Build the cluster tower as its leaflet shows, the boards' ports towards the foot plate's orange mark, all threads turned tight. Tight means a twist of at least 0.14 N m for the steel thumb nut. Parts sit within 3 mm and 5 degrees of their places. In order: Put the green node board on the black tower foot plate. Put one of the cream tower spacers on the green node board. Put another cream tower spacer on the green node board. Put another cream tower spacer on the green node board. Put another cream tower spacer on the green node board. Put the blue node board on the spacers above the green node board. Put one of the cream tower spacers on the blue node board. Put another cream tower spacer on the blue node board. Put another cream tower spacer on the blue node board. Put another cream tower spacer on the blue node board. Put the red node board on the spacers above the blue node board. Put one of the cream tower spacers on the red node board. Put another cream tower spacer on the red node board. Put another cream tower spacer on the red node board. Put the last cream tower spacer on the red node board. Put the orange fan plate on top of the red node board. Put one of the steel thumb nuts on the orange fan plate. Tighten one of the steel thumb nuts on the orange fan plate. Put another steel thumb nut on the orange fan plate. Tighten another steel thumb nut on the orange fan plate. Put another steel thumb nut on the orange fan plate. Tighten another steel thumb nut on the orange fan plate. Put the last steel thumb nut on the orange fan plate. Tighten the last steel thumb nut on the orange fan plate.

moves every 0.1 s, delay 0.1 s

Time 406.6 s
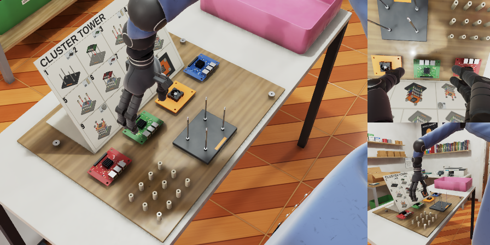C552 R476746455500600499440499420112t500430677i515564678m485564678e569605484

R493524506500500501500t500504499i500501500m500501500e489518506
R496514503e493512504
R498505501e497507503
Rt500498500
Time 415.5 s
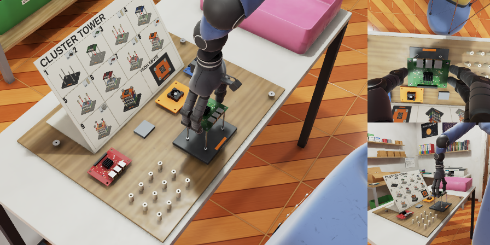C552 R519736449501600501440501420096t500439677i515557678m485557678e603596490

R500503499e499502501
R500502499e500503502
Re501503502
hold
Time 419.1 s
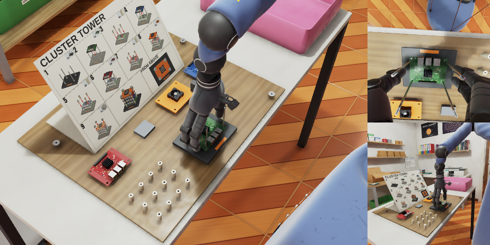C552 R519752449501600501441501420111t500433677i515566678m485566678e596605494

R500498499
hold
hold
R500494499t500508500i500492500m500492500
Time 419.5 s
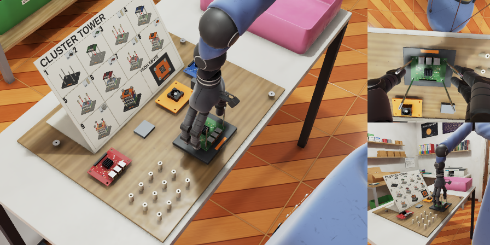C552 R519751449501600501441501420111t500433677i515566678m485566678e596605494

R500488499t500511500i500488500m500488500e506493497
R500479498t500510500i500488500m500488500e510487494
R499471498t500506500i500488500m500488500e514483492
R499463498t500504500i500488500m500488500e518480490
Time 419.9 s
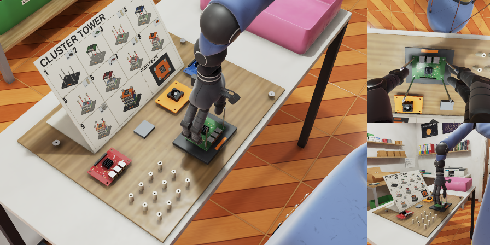C552 R519745449501600501440501420089t500443677i515554678m485554678e600599491

R498460497t500505500i500488500m500488500e518479489
R493463492500498500500t500506500i500488500m500488500e511482489
R486471486499495501500t500511500i500488500m500488500e501487490
R477482478499492502500t500511500i500488500m500488500e488492491
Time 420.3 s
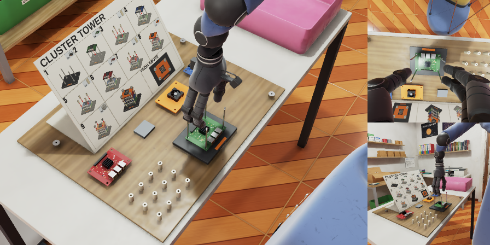C552 R517730447500600501442500418068t500449677i515540678m485540678e604591486

R470491471498490502500t500512500i500488500m500488500e476497493
R466497465498488503500t500512500i500495500m500495500e469502494
R464498463497487504500t500513500i500495500m500495500e468503493
R464499463497488504500t500502499
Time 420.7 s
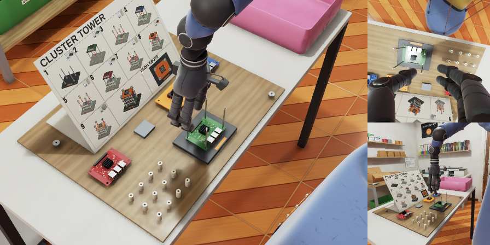C552 R504726435496600498456497410042t500464677i515529678m485529678e591589481

R464500463497488504500t500503498i500494499m500494499
R465505465497487503500t500502500i500499500m500499500e466510495
R467511467497487503500t500507499i500498499m500499499e465513495
R470521470496488504500t500507499i500498499m500498499e466519499
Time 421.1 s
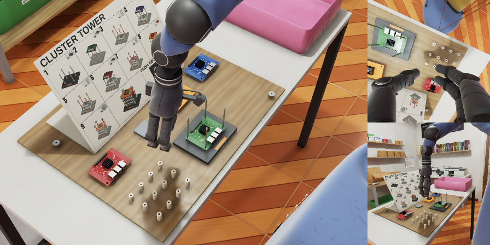C552 R488728420494600493474491404033t500469676i515525678m485525678e575592477

R473529472496488504500t500499500i500501500m500501500
R475534474496487503500t500500501i500499500m500499500
R476536475496488503500i500502501m500502501
R478533478497489503500t500502500i500499500m500499500e469529500
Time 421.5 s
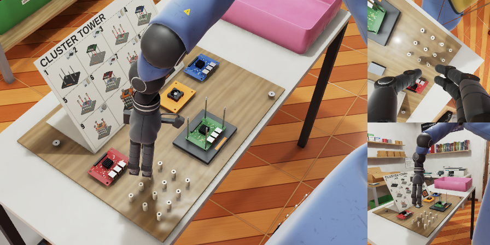C552 R475743407492599485495484401029t500472676i515524678m485524677e559604477

R482529481497490502500t500501500i500501500m500501500e473524498
R487520486498493502500i500501500m500501500
R492512492499497502500
R497505496499499501500
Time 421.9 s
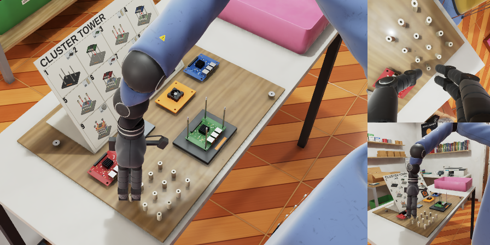C552 R469752401492598481505482402029t500473676i515525678m485525678e550611476

R499501498
hold
hold
hold
R500501499t500504500i500496500m500496500
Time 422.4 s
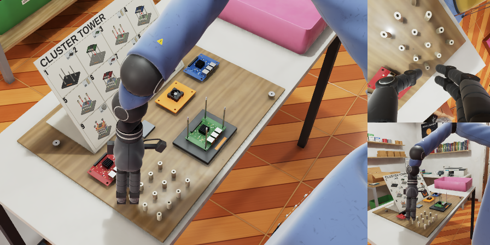C552 R469753401491598481506481402029t500473676i515525678m485525678e549612476

R499503499
R499507499t500505500i500496500
R499511499t500504500i500496500m500496500
R499512499t500504500i500496500m500496500
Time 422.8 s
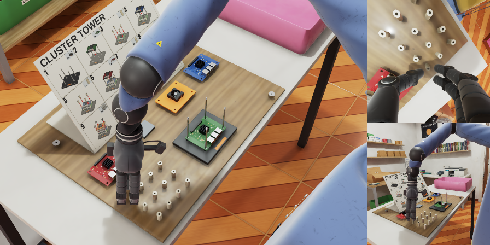C552 R468756401491598481506481402020t500479676i515521678m485521678e548614477

R499510499t500504500i500496500
R500505499t500504500i500496500m500496500
R500502499t500504500i500496500m500496500
Rt500504500i500496500m500496500
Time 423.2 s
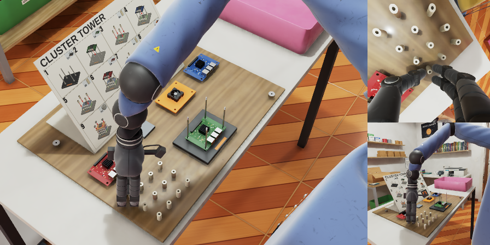C552 R468759401491598480506481402010t500484676i515516678m485517678e547616477

Rt500504500i500496500m500496500
Rt500504500i500496500m500496500
Rt500499500i500501500m500496500
Rt500499500i500501500m500496500
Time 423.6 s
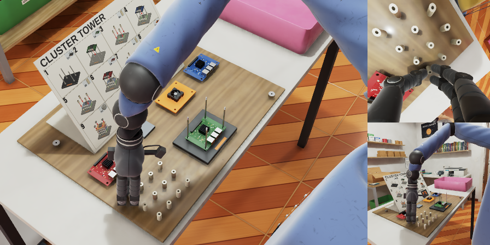C552 R468759401491598480506481402005t500486677i515514678m485511678e547616477

Rm500496501
R500498499m500496500
R500495499t500503499i500497499m500499499
R500489499t500506498i500494498m500498498e504492498
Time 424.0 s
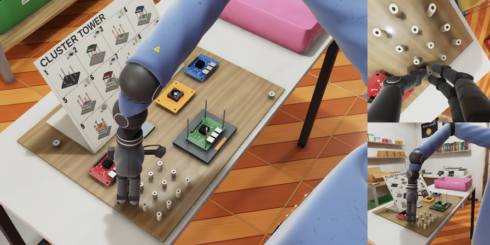C552 R468758401491598480506481402002t500486676i515514678m485508677e547616477

R501483500t500507497
R506478505500499500500t500505498
R511475513500498500500m500499500
R518474523500497500500e533482510
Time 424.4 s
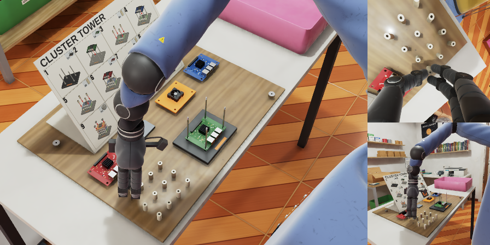C552 R471750404491598481507481402000t500488676i515514678m485507676e554610478

R525475530500496500500e541481513
R529477535500496500500e546484516
R530478538500496499500e547487516
R531479538500495499500e547487513
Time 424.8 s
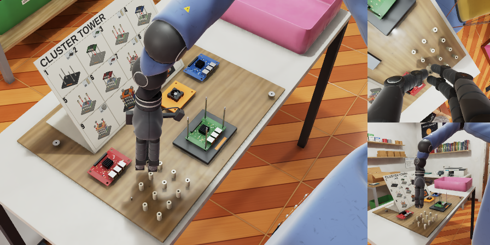C552 R484739421492598480514481403000t500488676i515514678m485506677e573602484

R530479538501495499500
R531479538501496499500
R531480537500496499500e547490507
R527481534500496499500
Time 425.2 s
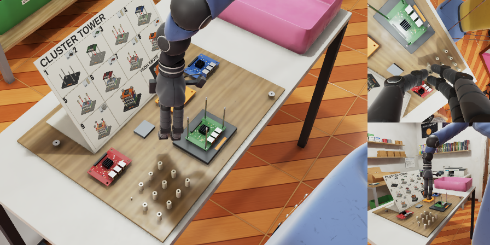C552 R498730437493598479520481404000t500488676i515514678m485506677e595597488

R523483529501496499500
R516488520
R510492512
R504497505500499499500
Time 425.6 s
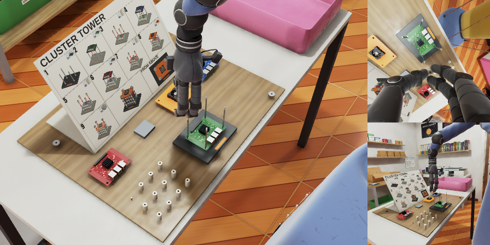C552 R504726445494598479522481404000t500488676i515514678m485506677e607594489

hold
R499499499
hold
R500499499501500500500
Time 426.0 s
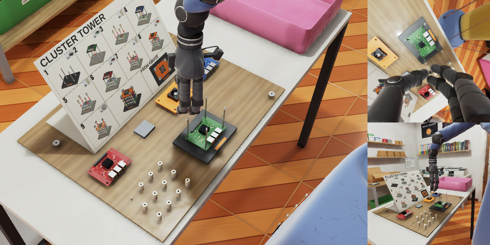C552 R504726446495598479523481405000t500488676i515514678m485506677e607594489

hold
hold
hold
R500501499
R500504500499500500500
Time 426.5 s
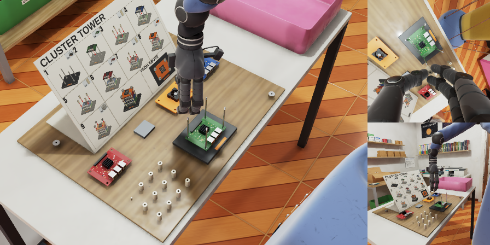C552 R505726446495598480523481405000t500488676i515514678m485506677e607594489

R500507500e500506505
R500508500499500500500t500503499i500494498e500506505
R499507499499500500500e499506505
R500506499e499506504
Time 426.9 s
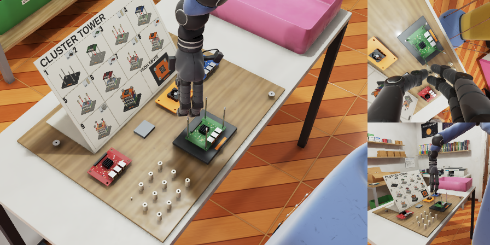C552 R504730446495597478523479405000t500488676i515513678m485506677e606596491

R500504499
R500503499
hold
hold
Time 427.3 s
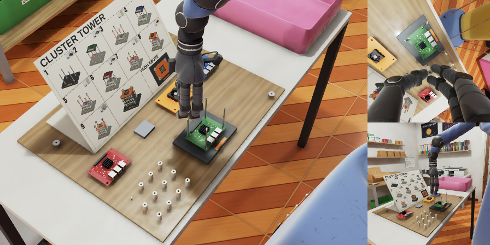C552 R504732446495597478523479405000t500488676i515513678m485506677e605597491

hold
R500500498
R500503498
R500509499
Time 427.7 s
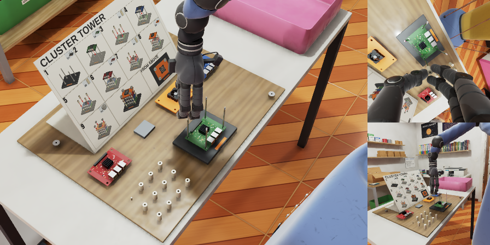C552 R505732446495597478523479405000t500488676i515513678m485506677e605598491

R500515499
R500520499
R500524499e491514508
R500526499e491515508
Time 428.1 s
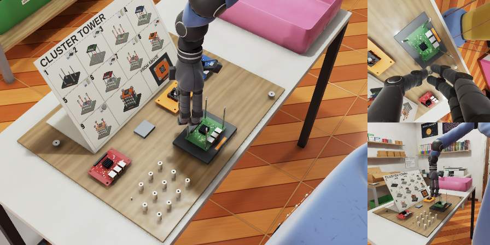C552 R505741446495597477523479405000t500488676i515514678m485506677e602603494

R500525499e491515508
R500522499e493515508
R500518499e494513507
R500511499e497509505
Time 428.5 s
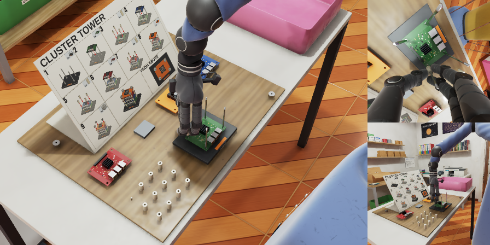C552 R505751446495597477523479405000t500488676i515514678m485506677e598608497

R500505499e499505503
Re501502502
hold
hold
hold
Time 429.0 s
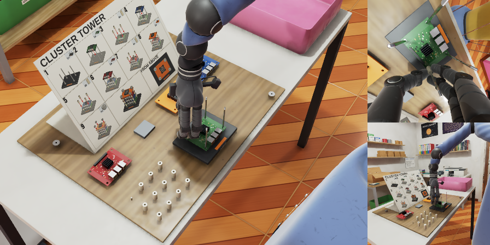C552 R505753446495597477523479405000t500488676i515514678m485506677e597609497

Rt500502500i500497499
R500497499t500499500i500499500
R500494499t500498500i500501500m500502500
R500489499t500497500i500503500m500503500
R500480499t500496499i500504499m500505500
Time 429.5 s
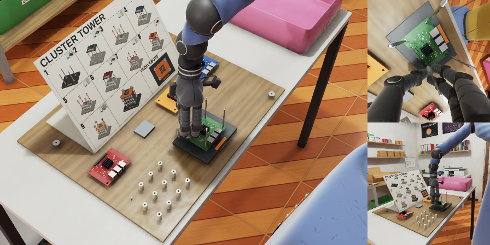C552 R505750446495597478523479405003t500486676i515515678m485508677e598608497

R500471499t500492500i500508500m500511501e512485494
R500464498t500489500i500510500m500515501e515480491
R499460497500500500500t500491501i500507500m500513501e516479489
R496464495e511483490
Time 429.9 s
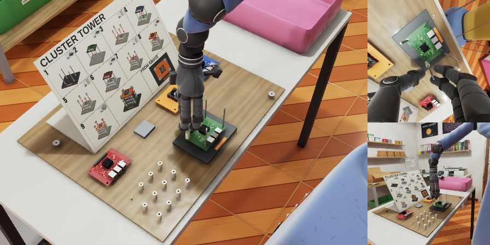C552 R505739446494597478523480405022t500477676i515523678m485519677e604600493

R493472491500501500500m500504501e502487491
R486488483500502499500t500499500
R480502475500503499500
R475515468500504500500m500501500
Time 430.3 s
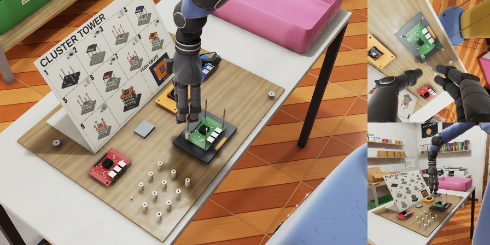C552 R500730441494597478521480404029t500474677i515525678m485525678e599597489

R473522465501505500500e458514499
R473524463501505500500e454514495
R472524463500504501500e454516494
R472524463500504501500e455518493
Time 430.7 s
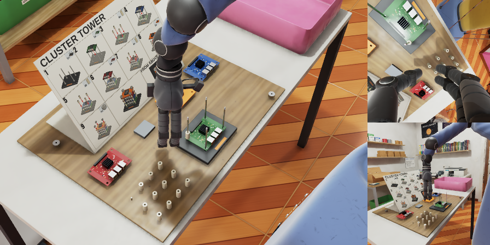C552 R489739427494598480514481403030t500473677i515525678m485526678e579602487

R473524464500505501500e456519492
R475522467500505501500
R478518472500504501500
R485513480
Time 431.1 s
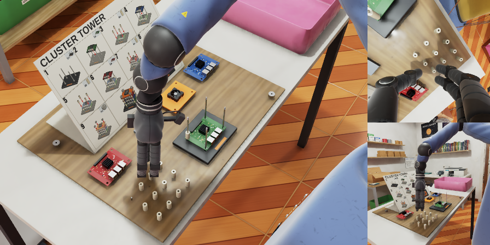C552 R476750412492598480508481402030t500473677i515525678m485526678e561609483

R491507487501501501500
R496503493500501500500
R499500497500501500500
hold
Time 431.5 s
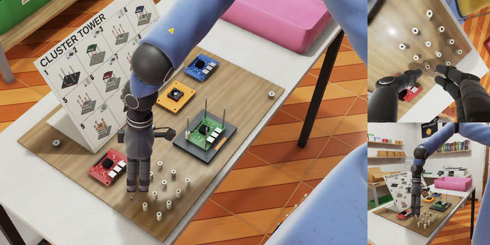C552 R474753408492598481506481402030t500473677i515525678m485526678e557611481

R500499499
hold
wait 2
R500501499t500505500i500495500m500495500
R500503499
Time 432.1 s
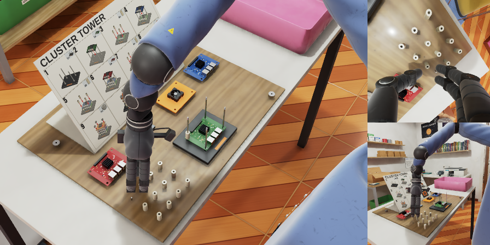C552 R474753409491598481506481402029t500473677i515525678m485526678e557611481

R500507500t500505500i500495500m500495500
R500511500t500505500i500495500m500494500e496507501
R500512499t500505500i500495500m500495500
R500509498t500505500i500495500m500494500
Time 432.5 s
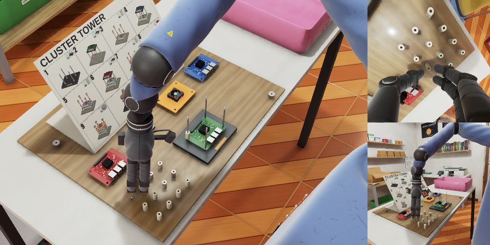C552 R474757409491598481506481402016t500480676i515519678m485519678e555614482

R501506499t500505500i500495500m500494500
R501503499t500505500i500495500m500494500
Rt500505500i500495500m500494500
Rt500500501i500499500m500494500
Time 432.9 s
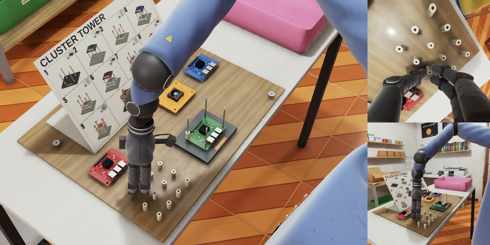C552 R474759409491598481506481402004t500486677i515514678m485512678e555615482

Rt500502499i500498499m500499499
Rt500505498i500496498m500498498
Rt500506497i500495498m500498498
R499499499t500506498i500494498m500497499
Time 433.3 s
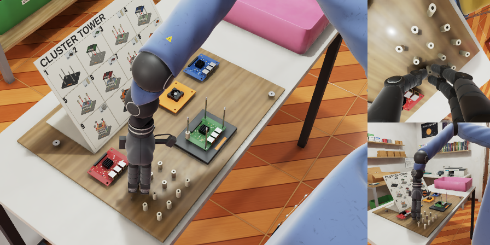C552 R474759409491598481506481402001t500487677i515513678m485508677e554615482

R499497499
R500493499
R501487499i500493498
R502481501t500504498
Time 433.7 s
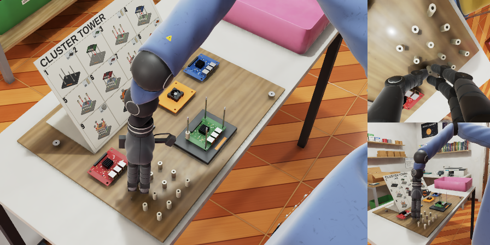C552 R474757409491598481506481402000t500488676i515514678m485506676e556614482

R506475507500499500500e518484502
R512472515500498500500e527480504
R519472524500497500500e537481509
R525473531500497500500e544484512
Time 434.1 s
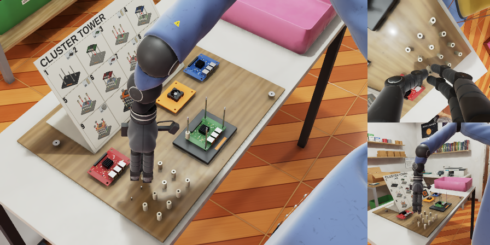C552 R478747414491598481508481402000t500488676i515513679m485506676e567605484

R528473535500497499500e547485512
R528473536500496499500e548485510
R528474536500496499500e548486508
R529475536500496499500e548487507
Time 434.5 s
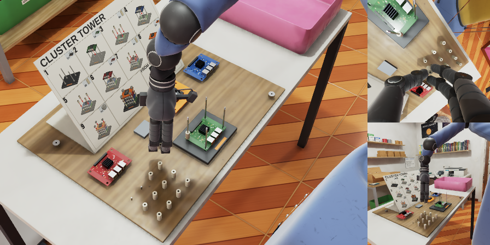C552 R490736429492598480513481403000t500488676i515513679m485506676e589599488

R529478537501496499500e546490506
R530481538501496499500e545492504
R531487539501497499500e543495504
R531492540501497499500e540498504
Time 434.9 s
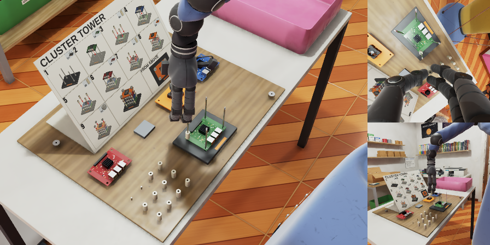C552 R503727445493598480518481404000t500488676i515513679m485506676e609595490

R528496537500497499500e534501504
R524498531500497499500e528501503
R517499522501498499500
R511500513
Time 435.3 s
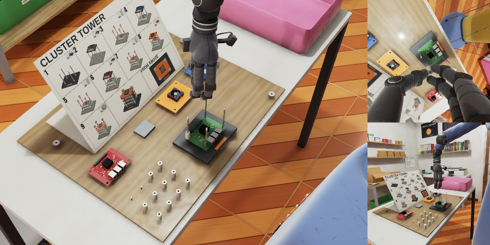C552 R515726461494598479522480405000t500488676i515513679m485506676e622595491

R505500505501499500500
hold
hold
hold
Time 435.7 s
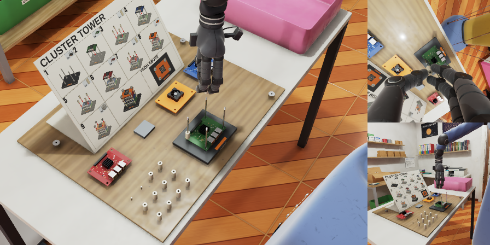C552 R517726463494598479523481405000t500488676i515513679m485506676e624595491

hold
hold
hold
R499501499500500499500
R499503500499500499500
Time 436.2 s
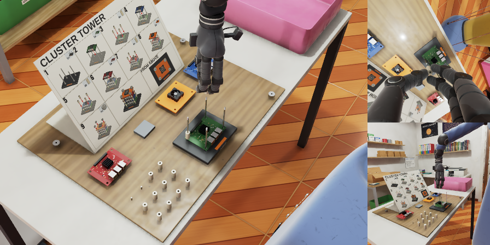C552 R517726463495598479523481405000t500488676i515513679m485506676e623595491

R500507500498500499500
R500509500498500499500e498516511
R500508499499500499500e499519513
R500506499e500517511
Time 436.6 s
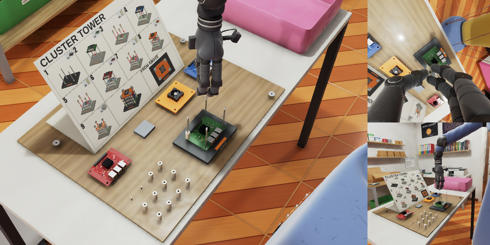C552 R517730464496597477523478405000t500488676i515513679m485506676e622600495

R500505498
hold
R500500498
hold
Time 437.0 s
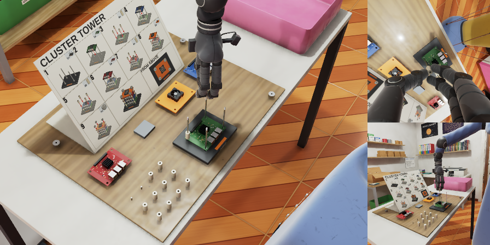C552 R517731463496597477523478405000t500488676i515513679m485506676e622603496

hold
R500501499
R500504499
R499509499i500492497
R499514499
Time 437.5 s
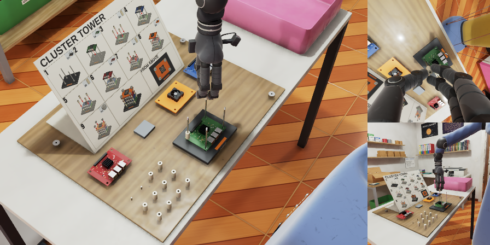C552 R517733463496597477523478405000t500488676i515513679m485506676e621604497

R500520499
R500524499
R500525499e492515508
R500524499e492514507
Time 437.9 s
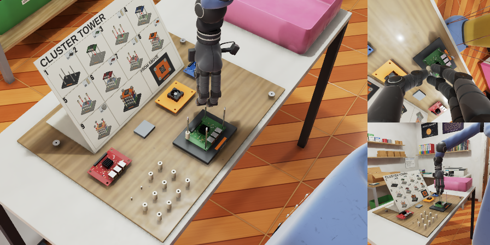C552 R517742464497597477523478405000t500488676i515513679m485506676e618610500

R500522499e493514507
R500518499
R500511499e499514507
R500505499e503515508
